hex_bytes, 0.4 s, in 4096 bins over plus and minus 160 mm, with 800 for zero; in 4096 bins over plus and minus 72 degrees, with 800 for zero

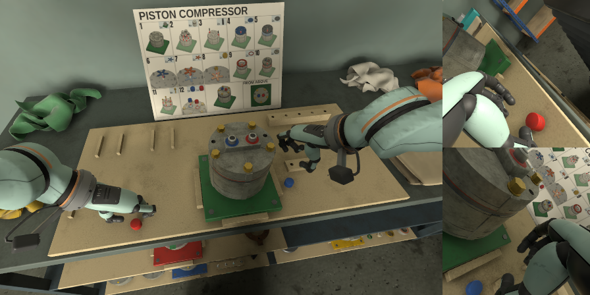R 156 357 256, 0 100 0, -57 0 82, 21, tips 14 16 90, 13 63 92, 5 37 62. L -176 418 149, 0 100 0, -99 0 -17, 21, tips 14 -16 91, 13 -63 92, 5 -37 62. Base. Head -1 37. Camera 460, 0 78 63, 100 0 0

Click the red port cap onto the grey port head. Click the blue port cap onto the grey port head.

7A7765AE17F680190BBDE800800800800800800800800800812802824800800800BB8800800800800800800800800800800800800800800
